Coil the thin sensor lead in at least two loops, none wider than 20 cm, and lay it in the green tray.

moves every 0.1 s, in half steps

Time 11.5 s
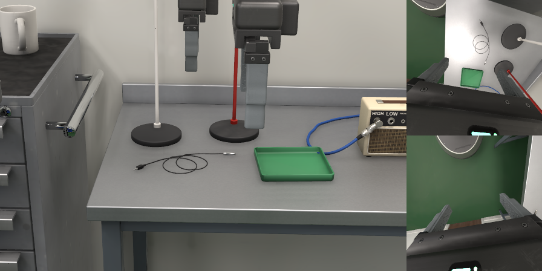C523 R512570432500600500503500600110e494487373 L495591547500600500503500600110e442497565

hold
R500498500
R500494500
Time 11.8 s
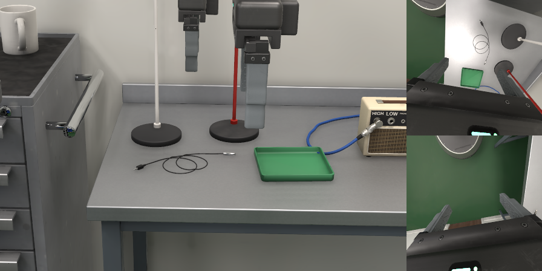C523 R512570432500600500503500600110e494487373 L496591547500600500503500600110e442497565

R500488500e500488500 Le504494501
R500482500e501482498 Le508490502
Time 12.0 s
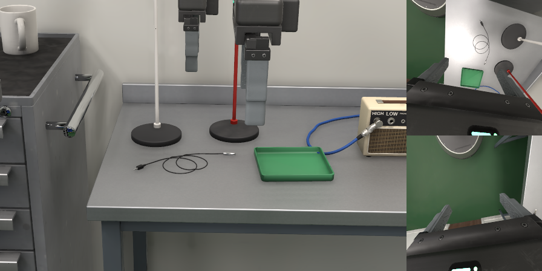C523 R512569432500600500503500600110e494486373 L496591547500600500503500600110e442496565

R499476498e502474499 Le509486505
R499472498e501472498 L499502498e509488505
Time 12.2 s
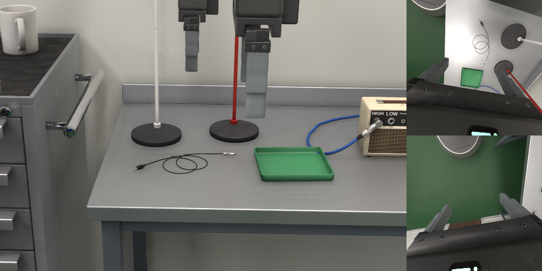C523 R512566432500600500503500600110e494484373 L496591547500600500503500600110e443495566

R501466498e500466500 Le511484505
R500462500e500462500 Le513482504
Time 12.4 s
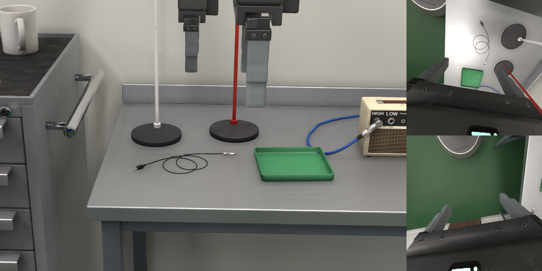C523 R512563431500600500503500600110e494481373 L495591547500600500503500600110e444494566

R500456500e500456500 L500500500e513478504
R500454500e500454500 Le515476504
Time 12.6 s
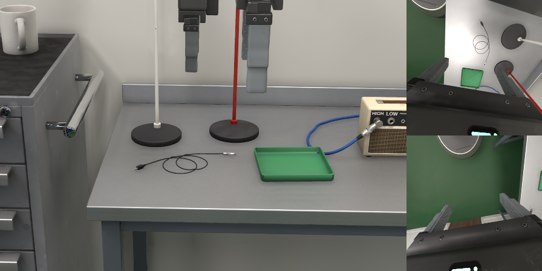C523 R512559432500600500503500600110e494477373 L496591547500600500503500600110e446492566

R500452500e500452500 Le516476502
R500450500e500452500 Le516476502
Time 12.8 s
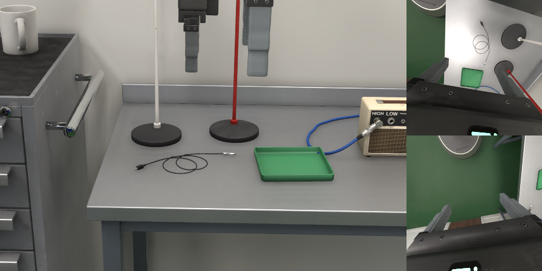C523 R512554432500600500503500600110e494473373 L496591547500600500503500600110e447489567

R498448499e498450499 Le516476502
R498448499e498450499 Le516476500
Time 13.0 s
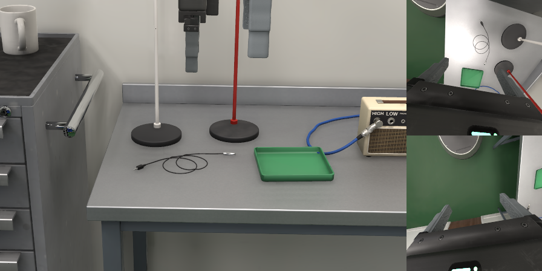C523 R512549432500600500503500600110e494468373 L496591547500600500503500600110e449487567

R498450499e498452499 Le516476500
R501452498e500452500 Le516476500
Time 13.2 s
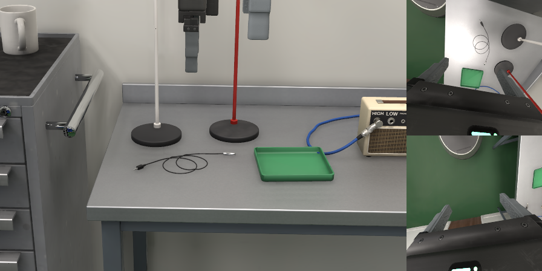C523 R512545432500600500503500600110e494463373 L495591547500600500503500600110e451485567

R501454498e502454501 Le519474499
R501458498e502454501 Le519474497
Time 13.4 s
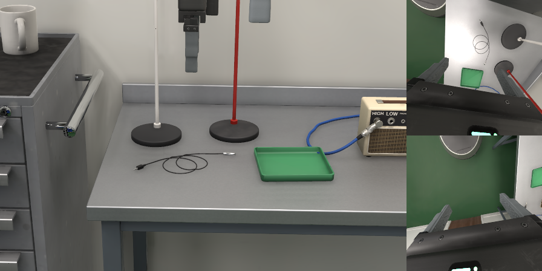C523 R512540432500600500503500600110e494459373 L496591547500600500503500600110e452482567

R500462500e502458501 Le519474497
R500466500e502464501 L500498500e515480498
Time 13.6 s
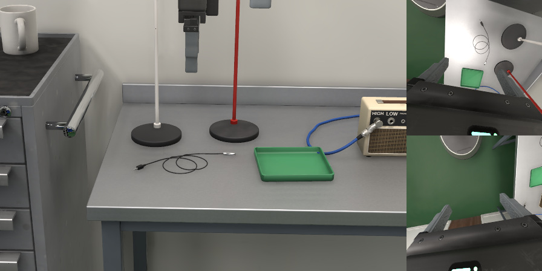C523 R512537432500600500503500600110e494455373 L496591547500600500503500600110e454480566

R500470500e502470501 Le511484499
R500476500e500478500
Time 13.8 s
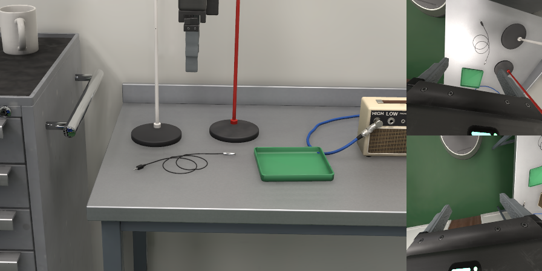C523 R512534432500600500503500600110e494452373 L496591547500600500503500600110e456478566

R500482500e500484500 Le506490500
R498488499e500490500
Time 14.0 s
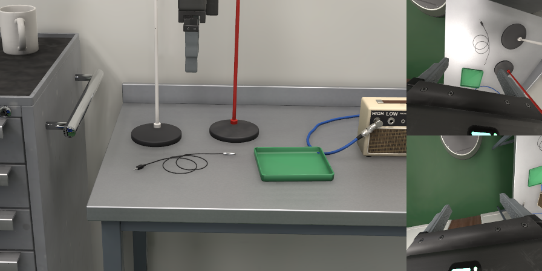C523 R512533432500600500503500600110e494451373 L496591547500600500503500600110e456478566

Re500494500
hold
hold
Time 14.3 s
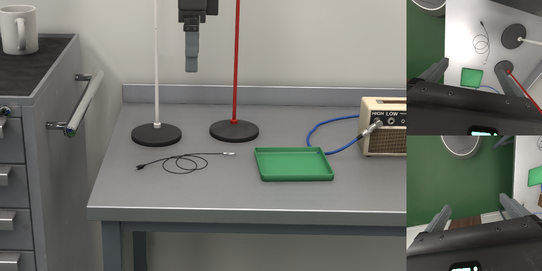C523 R512533432500600500503500600110e494450373 L496591547500600500503500600110e457477566

L491504495502494492491
L479510492504486487478
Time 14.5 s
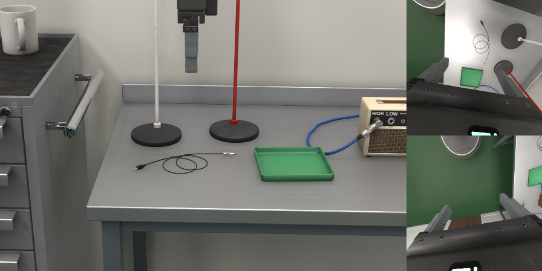C523 R512533432500600500503500600110e494450373 L495591546502600501501499600110e456477566

L467516491504478478500
L461518489505474474467
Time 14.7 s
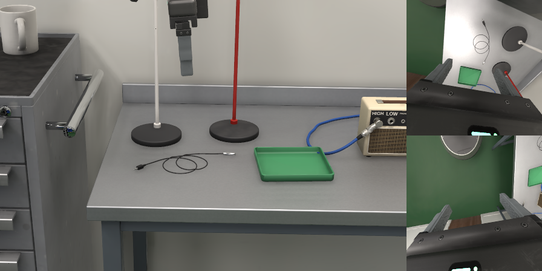C523 R512533432500600500503500600110e494450373 L492593546509600503493498600087e451480569

L460522489506472471500
L460522489506472471481
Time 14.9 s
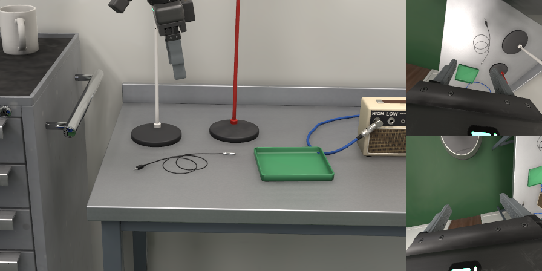C523 R512532432500600500503500600110e494450373 L488595545518598506484497599069e443485572

L461524489506472471500e376628528
L464526488506472471481e354668511
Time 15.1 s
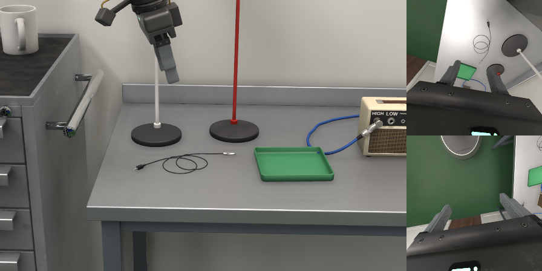C523 R512533432500600500503500600110e494450373 L485597544526596510475497597054e432495575

L466534495506472471500e351672490
L470542504508472471493e359650471
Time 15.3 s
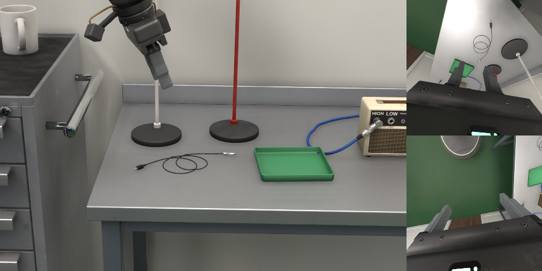C523 R512532432500600500503500600110e494450373 L482601543534593514466498594040e418512575

L479556517508474473500e362632451
R501500498 L491566525506476479500e371632435
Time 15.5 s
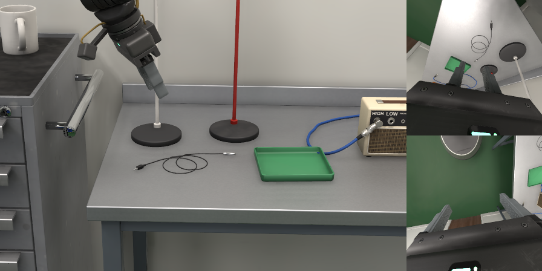C523 R512532432500600500503500600110e494450373 L480606544541589519458500591040e406524571

L504574537506484485500e399616430
L518572540505490491500e440594440
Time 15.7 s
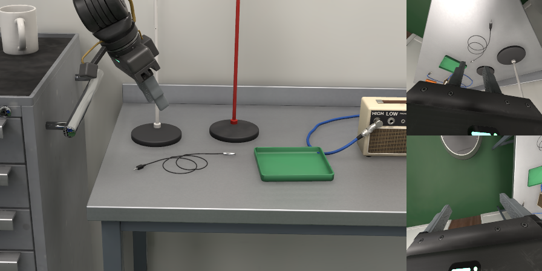C523 R512532432500600500503500600110e494450373 L480613548543587523453500589040e395536564

L527572543e475568456
L531568544501498496500
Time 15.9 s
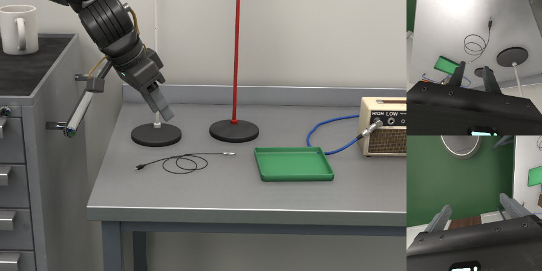C523 R512532432500600500503500600110e494450373 L483620552544587524452500588040e393543560

L531568544
L531568544
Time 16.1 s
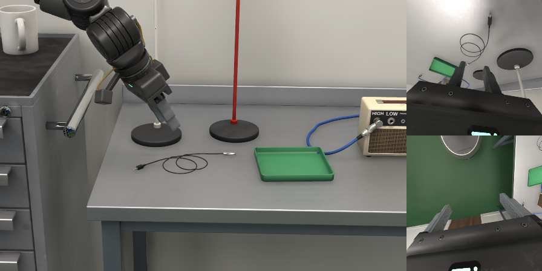C523 R512532432500600500503500600110e494450373 L486626556544587524452500588040e393547557

L532566542501500498500
L530564542
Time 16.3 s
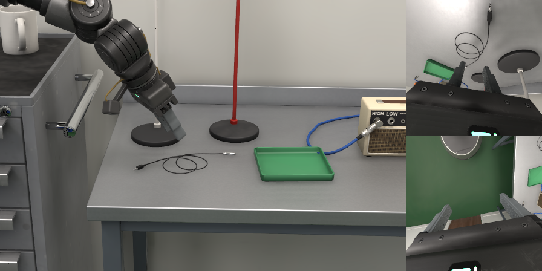C523 R512532432500600500503500600110e494450373 L489632559544586524452500588040e395551555

L525554536502498499500
L518538526
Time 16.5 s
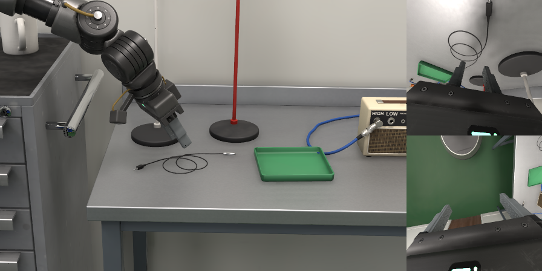C523 R512532432500600500503500600110e494450373 L491638563544586525451500587040e398555553

L511520513
L504506507501500498500
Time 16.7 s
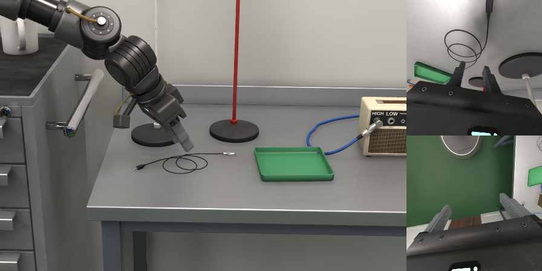C523 R512532432500600500503500600110e494450373 L492639564544586525451500587040e399556552

hold
hold
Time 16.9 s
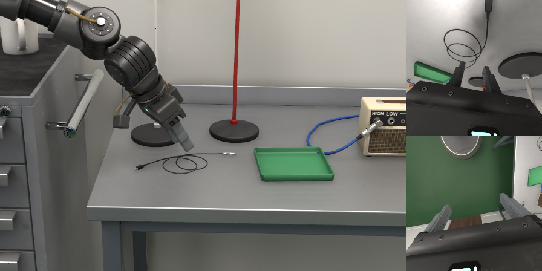C523 R512532432500600500503500600110e494450373 L492639564545586525451500587040e399556552

hold
L500500500
hold
L501504498
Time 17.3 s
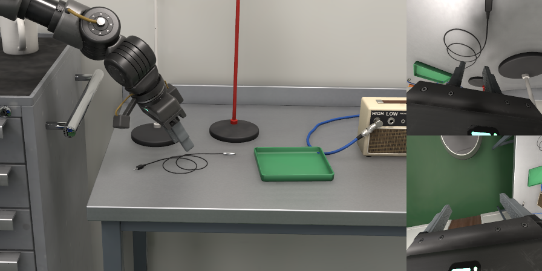C523 R512532432500600500503500600110e494450373 L492639564545586525451500587040e399556552

L501508496
L501512496
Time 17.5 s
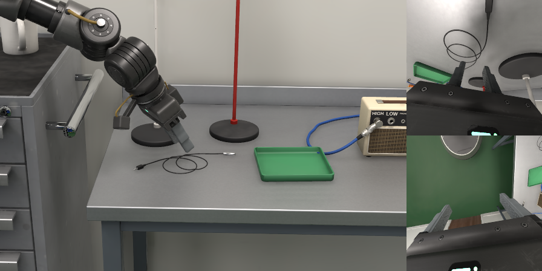C523 R512532432500600500503500600110e494450373 L492640564545586525451500587040e400557552

L501512496
L501512496
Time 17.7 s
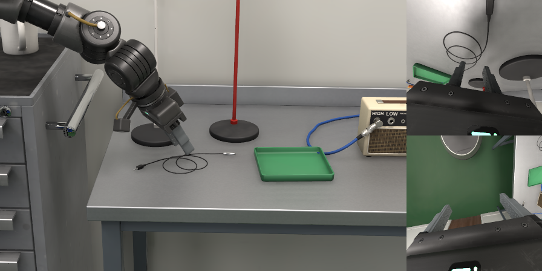C523 R512532432500600500503500600110e494450373 L492641564545586525451500587040e400557551

L500512494
L499512496
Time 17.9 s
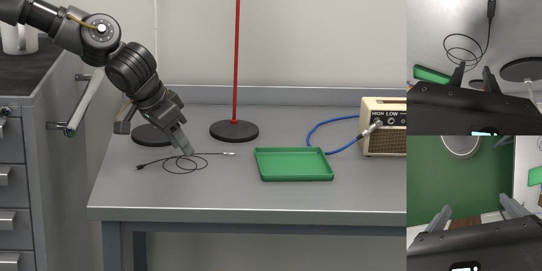C523 R512532432500600500503500600110e494450373 L492642563545586525451500587040e400558551

L499512498
L501512498
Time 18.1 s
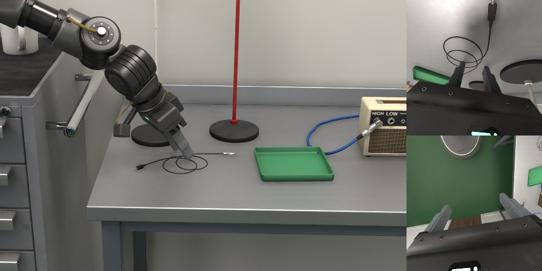C523 R512532432500600500503500600110e494450373 L492643563545586525451500587040e400559550

L501512498
L501512498
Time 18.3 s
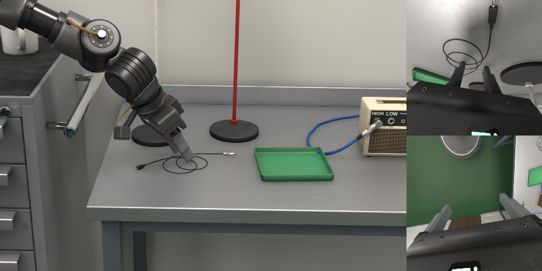C523 R512532432500600500503500600110e494450373 L492645563545586525451500587040e400559550

L500512500
L500512500
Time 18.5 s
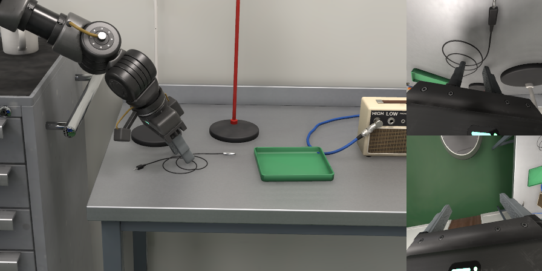C523 R512532431500600500503500600110e494450373 L492645563545586525451500587040e401560549

L500500500
hold
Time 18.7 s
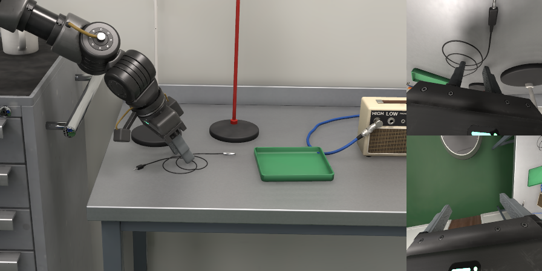C523 R512532431500600500503500600110e494450373 L492645563545585526451500587040e401560549

hold
hold
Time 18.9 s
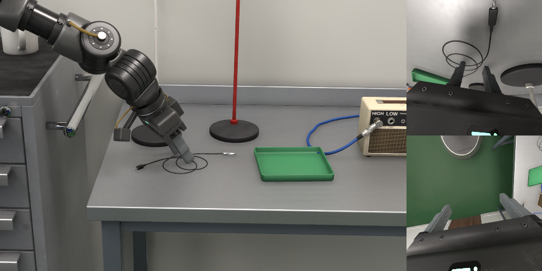C523 R512533432500600500503500600110e494450373 L492645563545586525451500587040e400560549

hold
hold
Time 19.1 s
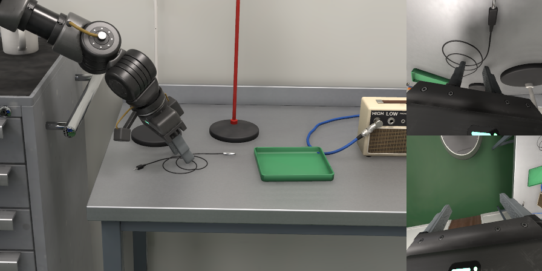C523 R512532432500600500503500600110e494450373 L492645563545586525451500587040e401560549

L500500500500500500494
hold
